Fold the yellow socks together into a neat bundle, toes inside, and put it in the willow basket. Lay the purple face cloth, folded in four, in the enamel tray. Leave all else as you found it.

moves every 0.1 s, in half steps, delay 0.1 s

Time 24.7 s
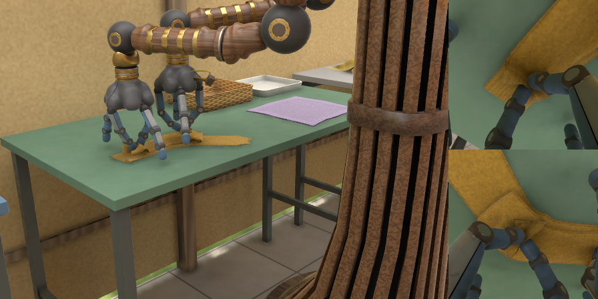C518 R471594604501600500402501482000t500489675i616500677m500507673r384500677e570505628 L440599578500600500566500575000t500522677i615500677m500503676r385500677e536521538

R502500499
Rt500513491i501500499m500483488r499500500
Rt500504496i510500495m500494495r490500495
R503502500t500489502i523500486m500512503r480500488
Rt500482504i522500486m500523506r476500485
Rt500482504i516500489m500524507r481500487
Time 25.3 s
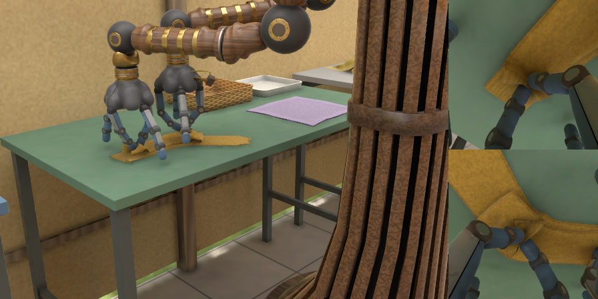C518 R471594604500600500402500482018t500479677i635500666m500517675r365500666e570505628 L440599578500600500566500575000t500522677i615500677m500503676r385500677e536521538

Rt500491502i510500493m500514504r489500491
Ri507500495m500505501
Rr498500498
R502492499500502500500
R502464499500508500500i501500499
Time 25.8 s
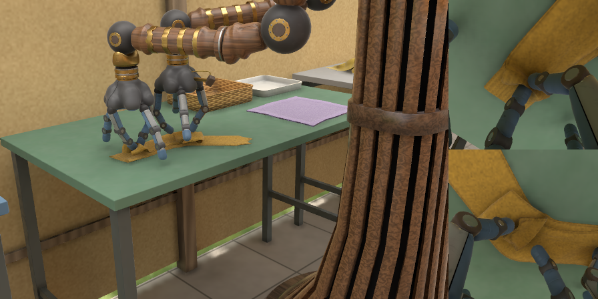C518 R471594604500600500402500482041t500469679i645500659m500530679r357500661e570505628 L440599578500600500566500575000t500522677i615500677m500503676r385500677e536521538

R516446497500514500500r496500496
R556454498500516500500r496500496
R595476499500516500500
R614498500500516500500
R614512500502516499500
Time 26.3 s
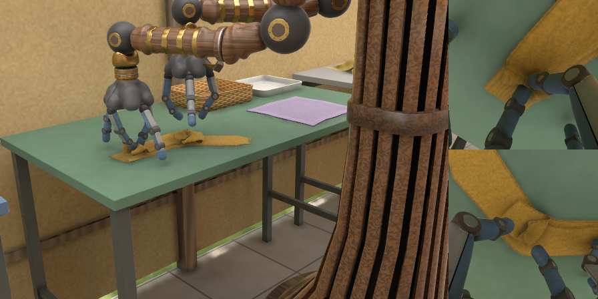C518 R484584603499600500400499495041t500470679i645500659m500531679r357500660e589514627 L440599578500600500566500575000t500522677i615500677m500503676r385500677e536521538

R604516500502518499500
R588514500500516497500
R572512500500512497500
R552510501502508499500
R528506500
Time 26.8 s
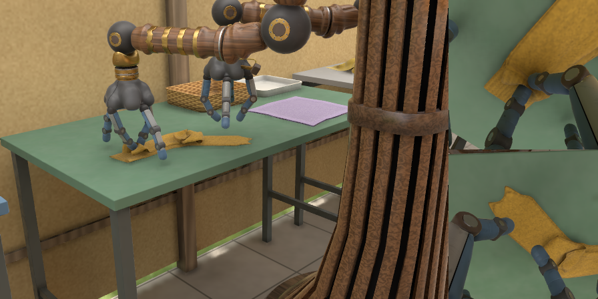C518 R507587603500600500400500509041t500470679i645500659m500531679r357500660e611520622 L440599578500600500566500575000t500522677i615500677m500503676r385500677e536521538

hold
hold
hold
hold
R504526499
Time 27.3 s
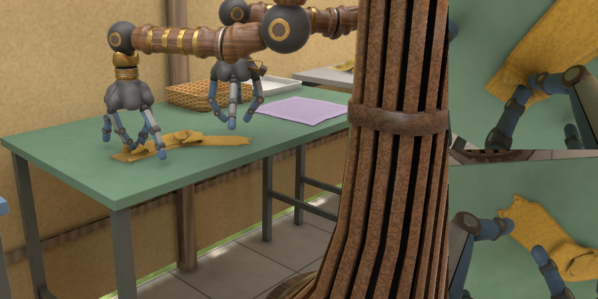C518 R509587603500600500400500509041t500470679i645500659m500531679r357500660e611520622 L440599578500600500566500575000t500522677i615500677m500503676r385500677e536521538

R504552499
R504558499
R504552499498502501500
R504542499
R503530500
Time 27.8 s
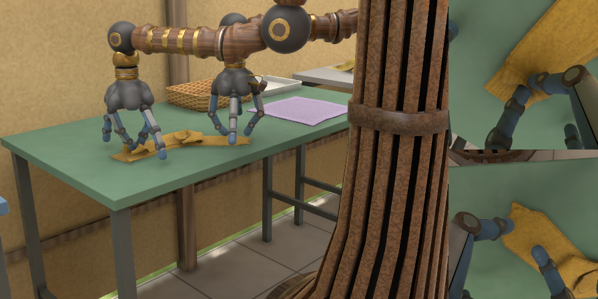C518 R510600603501600500401501510041t500470679i645500659m500531679r357500660e611520622 L440599578500600500566500575000t500522677i615500677m500503676r385500677e536521538

R502516499
Rm500501501
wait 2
Rt500505500m500497501r497500497
hold
Rt500505500m500497501
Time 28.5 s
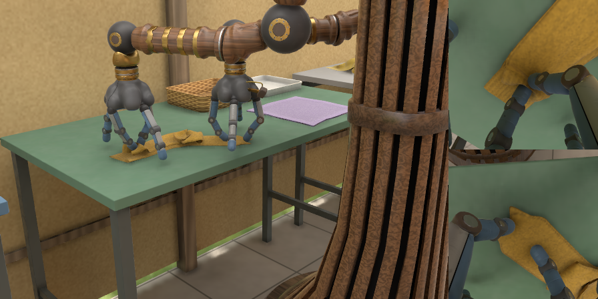C518 R509601603500600500401500510034t500473679i645500659m500527678r357500661e611520622 L440599578500600500566500575000t500522677i615500677m500503676r385500677e536521538

Rt500504501m500497501
Rt500504501m500497501
Rt500504501m500496501
Rt500505500m500496500
Rt500505500m500496500
